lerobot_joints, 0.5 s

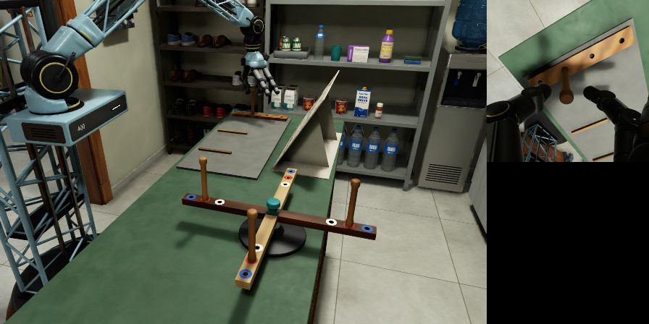R joints -55 49 -6 74 3 58 85, 583 623 133, 3 -4 -100, 81 -58 5, 47, tips 0 -37 176, 30 122 159, 0 34 178, -30 124 157. Torso joints 484. Base. Camera 883 -958 574, -19 87 -45, 98 21 0
{"j1.pos": -54.5, "j2.pos": 48.9, "j3.pos": -6.4, "j4.pos": 73.6, "j5.pos": 2.6, "j6.pos": 58.3, "j7.pos": 84.7, "grip.pos": 31, "thumb_x.pos": 0.0, "thumb_y.pos": -36.6, "thumb_z.pos": 176.1, "index_x.pos": 30.3, "index_y.pos": 122.0, "index_z.pos": 159.5, "middle_x.pos": 0.0, "middle_y.pos": 33.9, "middle_z.pos": 178.3, "ring_x.pos": -30.3, "ring_y.pos": 124.4, "ring_z.pos": 157.3, "t1.pos": 483.7, "forward.pos": 0.0, "left.pos": 0.0, "turn_left.pos": 0.0}

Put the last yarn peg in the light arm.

{"j1.pos": -54.5, "j2.pos": 50.3, "j3.pos": -6.3, "j4.pos": 74.5, "j5.pos": 2.7, "j6.pos": 55.9, "j7.pos": 84.8, "grip.pos": 13, "thumb_x.pos": 0.0, "thumb_y.pos": -24.2, "thumb_z.pos": 175.1, "index_x.pos": 30.3, "index_y.pos": 124.7, "index_z.pos": 156.8, "middle_x.pos": 0.0, "middle_y.pos": 21.9, "middle_z.pos": 177.3, "ring_x.pos": -30.3, "ring_y.pos": 124.4, "ring_z.pos": 157.5, "t1.pos": 483.8, "forward.pos": 0.0, "left.pos": 0.0, "turn_left.pos": 0.0}
